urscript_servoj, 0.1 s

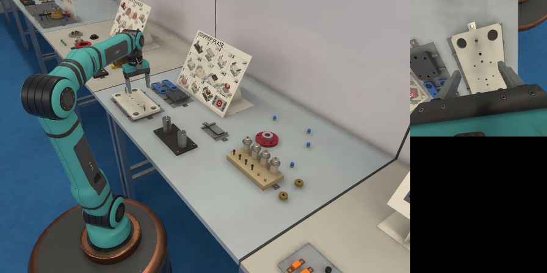R joints -54 -14 112 0 82 -48, 326 361 969, 0 -1 -100, -98 -22 0, 80. Base. Camera 110 -1021 1700, 29 75 -59, 93 -37 -1
servoj([-0.9405, -0.2465, 1.9616, -0.0083, 1.4317, -0.8459])
rq_move(70)
set_base([0.000, 0.000, 0.0000])

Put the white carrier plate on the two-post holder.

servoj([-1.0563, -0.1604, 1.9135, 0.0004, 1.3892, -0.7320])
set_base([0.000, 0.000, 0.0001])
